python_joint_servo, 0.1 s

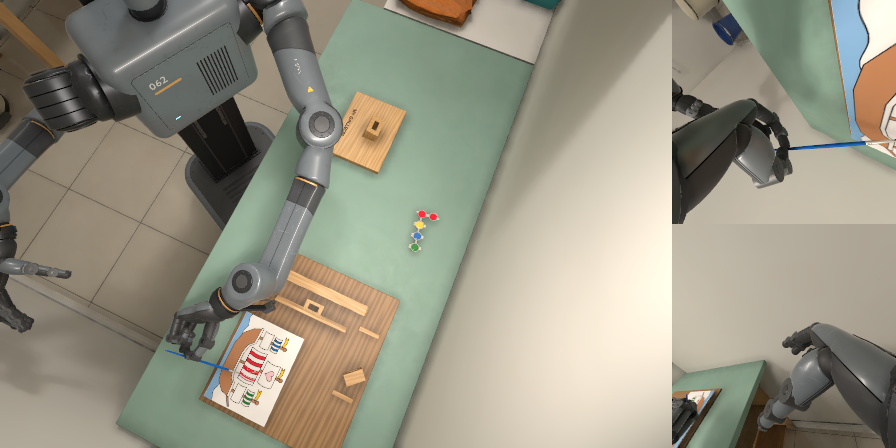R joints -48 6 64 134 -99 52 -140, 283 -505 911, 82 29 -49, 33 -94 -1, 96, tips 17 -13 122, 29 106 124, 6 107 125, -18 107 121. L joints 73 2 -77 50 -32 31 -13, 544 -364 863, 51 -86 -7, 78 43 45, 0, tips 17 -38 107, 24 -50 109, 6 -44 69, -13 -41 61. Torso joints 508. Camera 675 -83 1654, -19 17 -97, 63 78 1
right.servo_j([-0.831, 0.113, 1.126, 2.342, -1.726, 0.907, -2.446])
right.gripper.move(0.096)
right.move_thumb(0.017, -0.013, 0.122)
right.move_index(0.029, 0.106, 0.124)
right.move_middle(0.006, 0.107, 0.125)
right.move_ring(-0.018, 0.107, 0.121)
left.servo_j([1.270, 0.034, -1.339, 0.880, -0.562, 0.533, -0.223])
left.gripper.move(0.000)
left.move_thumb(0.017, -0.038, 0.107)
left.move_index(0.024, -0.050, 0.109)
left.move_middle(0.006, -0.044, 0.069)
left.move_ring(-0.013, -0.041, 0.061)
torso.move(0.508)

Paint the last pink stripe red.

left.servo_j([1.273, 0.034, -1.318, 0.812, -0.539, 0.599, -0.262])
left.move_thumb(0.018, -0.041, 0.106)
left.move_index(0.024, -0.046, 0.106)
left.move_ring(-0.013, -0.041, 0.062)
